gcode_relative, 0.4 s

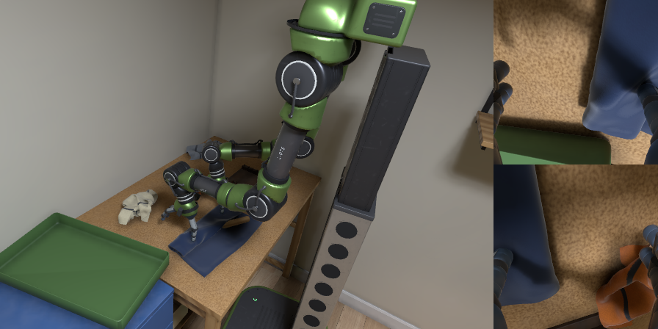R 422 -52 57, 27 -4 -96, 95 -14 27, 125, tips 0 -72 145, 12 70 147, -12 70 147. L 444 148 58, 25 -3 -97, -96 14 -25, 123, tips 0 71 146, 12 -69 146, -12 -70 146. Base. Camera -36 956 939, 25 -81 -52, -92 -37 13

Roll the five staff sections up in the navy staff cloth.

T1 G91 G1 X0.2 Y0.3 Z2.9 A0.0 B0.0 C0.0 S109.7
T2 G91 G1 X-0.1 Y0.3 Z3.5 A0.0 B0.0 C0.0 S107.5
